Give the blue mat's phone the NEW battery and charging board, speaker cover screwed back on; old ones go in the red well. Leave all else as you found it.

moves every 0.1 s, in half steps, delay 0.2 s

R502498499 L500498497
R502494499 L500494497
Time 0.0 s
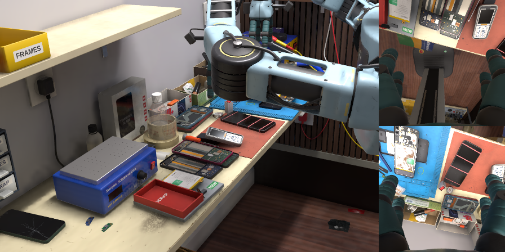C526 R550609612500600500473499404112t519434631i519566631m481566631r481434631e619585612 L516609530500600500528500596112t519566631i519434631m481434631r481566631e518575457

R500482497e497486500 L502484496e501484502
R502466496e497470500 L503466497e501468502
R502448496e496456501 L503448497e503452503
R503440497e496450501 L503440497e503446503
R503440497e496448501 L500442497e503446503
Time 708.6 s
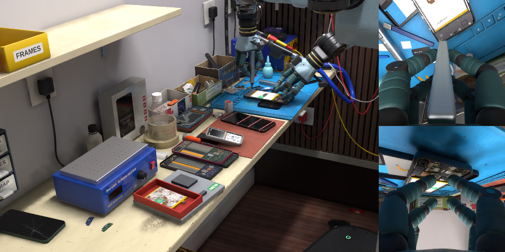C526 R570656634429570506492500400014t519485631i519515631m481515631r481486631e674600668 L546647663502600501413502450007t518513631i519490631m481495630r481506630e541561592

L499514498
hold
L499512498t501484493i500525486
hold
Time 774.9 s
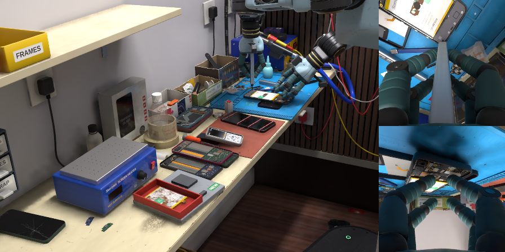C526 R570656634429570505492500400014t519485631i519515631m481515631r481486631e674600668 L550648663502600503401502512007t518513631i519490631m481496630r481506630e538569589

L515510482500650500500
L508510479502650499500
L505510478500650500500
Ri500503501 L500510477499650498500
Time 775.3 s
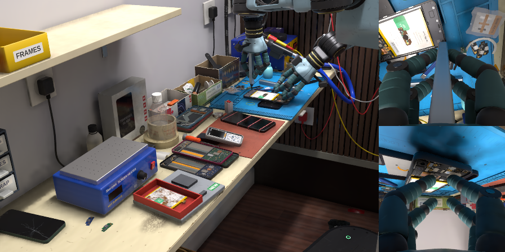C526 R570656634429570505492500400014t519485631i519515631m481515631r481486631e674600668 L553648660504600500444502583007t518513631i519490631m481496630r481506630e539570589

L495510477499650498500
L489510478499650498500
L486510481499650498500
L481510484499650498500
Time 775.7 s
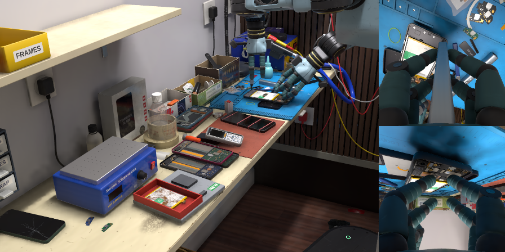C526 R570656634429570506492500400014t519485631i519515631m481515631r481486631e674600668 L553648657502600497524503597007t518513631i519490631m481496630r481506630e537569588

L478510487499650498500
L476510491499650498500
L476510496500650500500
L477510500498650501500
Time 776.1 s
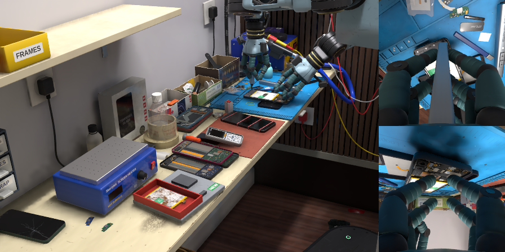C526 R570656634429570506492500400014t519485631i519515631m481515631r481486631e674600668 L550648654499600496589503546007t518513631i519490631m481496630r481506630e535569586

L477510505498650501500
L479510508498650501500
L481508511498650501500
L483510515498650501500
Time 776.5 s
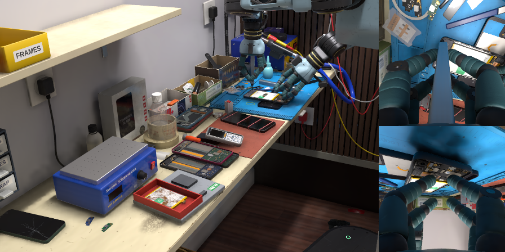C526 R570656634429570506492500400014t519485631i519515631m481515631r481486631e674600668 L547648654496600498593503464007t518513631i519490631m481496630r481506630e533568585

L489510516498646501500
L493510516498626501500
L498508513498600501500
L499502505498562501500
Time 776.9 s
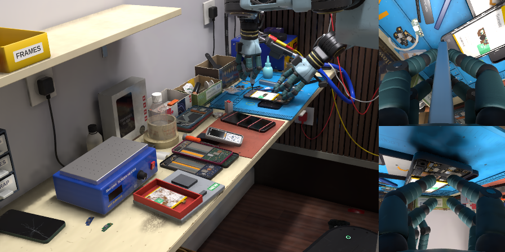C526 R570656634429570506492500400014t519485631i519515631m481515631r481486631e674600668 L544648657496600502535503406007t519513631i519490631m481496630r481506630e533568585

Rt502499501i500503502 L500494500498532501500
L499482498
L498470497
L499472498
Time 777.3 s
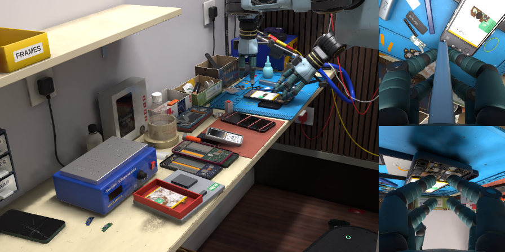C526 R570656634429570505492500400014t519485631i519515631m481515631r481486631e674600668 L544648659497600503492503400007t518513631i519490631m481496630r481506630e534568586

hold
Ri500503501
Rt501498500
L499500498
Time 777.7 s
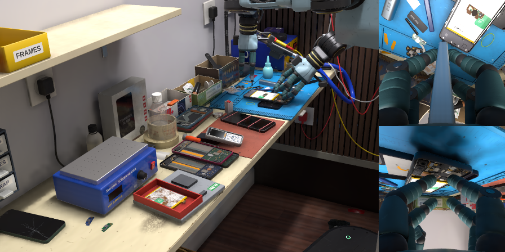C526 R570656634429570505492500400014t519485631i519515631m481515631r481486631e674600668 L544644659497600503490502400007t518513631i519490631m481496630r481506630e533566585

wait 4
L497500499
hold
hold
hold
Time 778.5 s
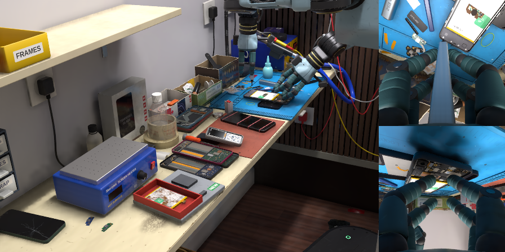C526 R570656634429570505492500400014t519485631i519515631m481515631r481486631e674600668 L544644659497600503490502400007t518513631i519490631m481496630r481506630e533566585

R501506502 L502492499
R501500502t501497501i500505501m500502500r500498500 L502484499
R502486503t501496501 L502468496502498499500
R507472508t501492501i500510501m500506500r500494500 L506458494502494496500
R520458521i500506500 L510460489504486488500
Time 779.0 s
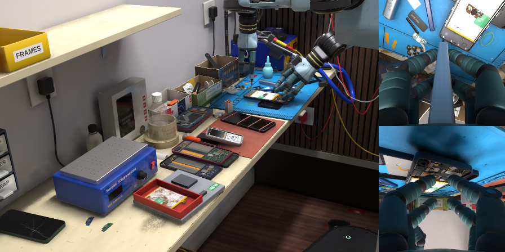C526 R570656634429570505492500400015t519485631i519516631m481515631r481485631e674600668 L544642659497600503490502401007t518513631i519490631m481496630r481506630e533566585

R537454538t499496499i500503499m500505500r500495500 L519470486506478480500
R551456558500498500500t499499499i500500499 L525488480511468468500
R559460570500494500500 L533500477514460461500e459514452
R550466568502484499500t500501500i500499500 L534510472515456456500
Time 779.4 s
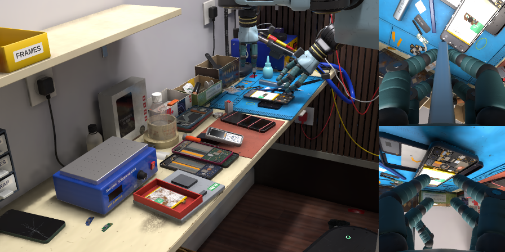C526 R574650639429570506492500400029t519477631i519523631m481521631r481479631e677596670 L546636658504600505499506400007t518513631i519490631m481496630r481506630e529563582

R534468556502472496500 L536512471516454453500
R517470543502464496500 L536512471516454453500
R504470533501458495500 L536514471516452453500
R497472530501454495500 L536514471516452453500
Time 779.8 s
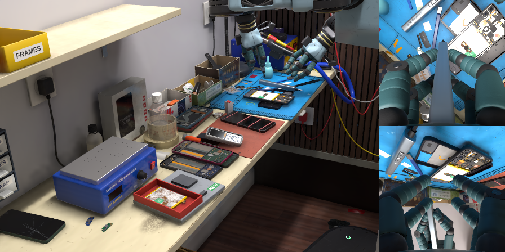C526 R582644649430571499502501400028t519478631i519522631m481522631r481478631e688582674 L552638654524595517526511404007t518513631i519490631m481496630r481506630e522566573

R495472526501452495500 L538514470516454453500
R494472525502452496500 L536512471517456455500
R493472523502452496500 L534510472516458457500
R492472521502452496500 L528508476511466465500
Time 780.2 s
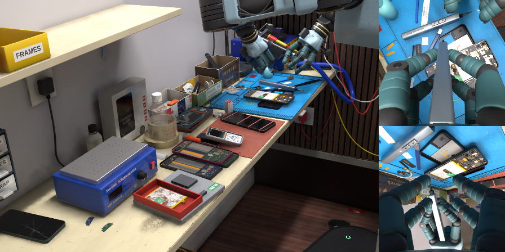C526 R582640654435574482528501404027t519478631i519522631m481522631r481478631e689573677 L558640650541584535553509416007t518513631i519490631m481496630r481506630e516572561

R492472521500452496500 L522506482508474474500
R494472520500452496500 L513504490505486485500
R493474519500454496500
R495480515501462497500
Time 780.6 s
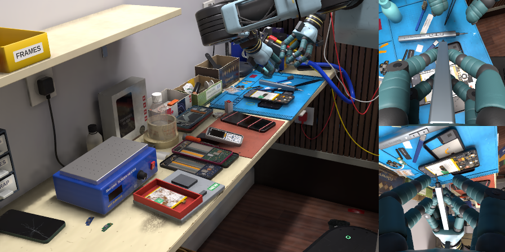C526 R581636658444576466552501415027t519478631i519522631m481522631r481478631e685569679 L563641647548573548569502428007t518513631i519490631m481496630r481506630e514578551

R496484509501474497500
R498490504502486499500
R500494500
R502498499500498500500
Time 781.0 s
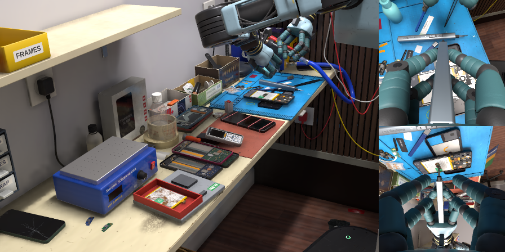C526 R580633660453577456569500427027t519478631i519522631m481522631r481478631e681570681 L563641647549572550570502429007t518513631i519490631m481496630r481506630e514579550

hold
R501500497
hold
hold
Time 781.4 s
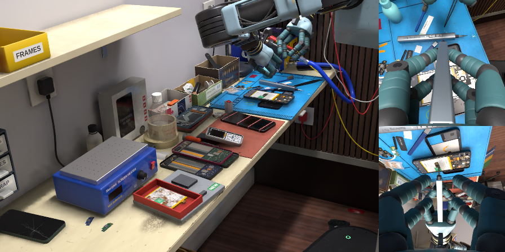C526 R580632660454577455570500429027t519478631i519522631m481522631r481478631e680570681 L563641647549572550570502429007t518513631i519490631m481496630r481506630e514579550

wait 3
R498504497
R494510494
R487520489
R479528485e473510505
R476536480
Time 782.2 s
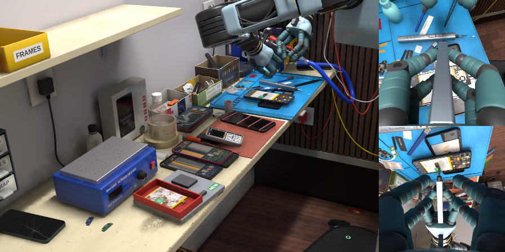C526 R580633660454577455570500429027t519478631i519522631m481522631r481478631e679570681 L563641647549572550570502429007t518513631i519490631m481496630r481506630e514579550

R476538480
R480534482
R483528484
R487522487
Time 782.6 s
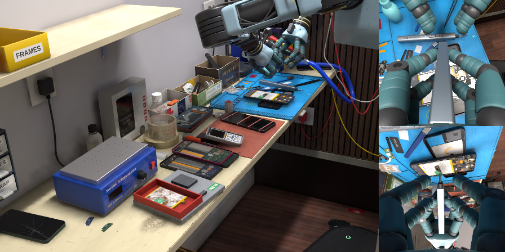C526 R576639657454577455570500429027t519478631i519522631m481522631r481478631e675572682 L563641647549572550570502429007t518513631i519490631m481496630r481506630e514579550

R489518490
R493512492
R496508493
hold
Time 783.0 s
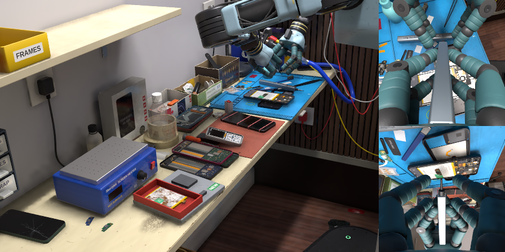C526 R573643655454577455570500429027t519478631i519522631m481522631r481478631e671575682 L563641647549572550570502429007t518513631i519490631m481496630r481506630e514579550

hold
hold
Rt500505500i500495500m500495500r500505500
hold
Rt500505500i500495500r500505500
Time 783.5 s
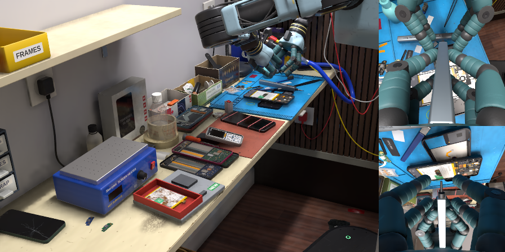C526 R573644655454577455570500428027t519478631i519522631m481522631r481478631e670575682 L563641647549572550570502429007t518513631i519490631m481496630r481506630e514579550

Rt500505500i500495500m500495500r500505500
Rt500505500i500495500m500495500r500505500
Rt500505500i500495500m500495500r500505500
Rt500505500i500495500m500495500r500505500
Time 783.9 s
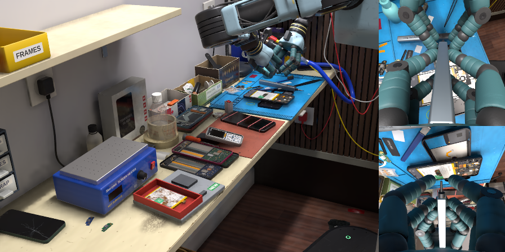C526 R573644655454577455570500428014t519485631i519515631m481516631r481484631e670575682 L563641647549572550570502429007t518513631i519490631m481496630r481506630e514579550

Rt500505500i500495500m500495500r500500499
Rt500505500i500495500m500501500r500500499
Rt500505500i500495500m500501500
Rt500501500i500499500m500497499
